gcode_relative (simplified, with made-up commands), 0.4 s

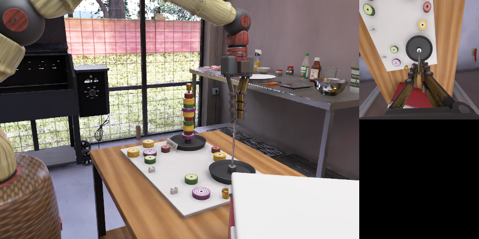R 744 -130 233, -3 -12 -99, 99 -15 -1, 7. Camera 117 -834 487, 49 82 -29, 86 -51 1

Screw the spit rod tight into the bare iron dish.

G91 G1 X-3.3 Y4.8 Z0.2 A-0.4 B0.4 C-48.4 S7.2
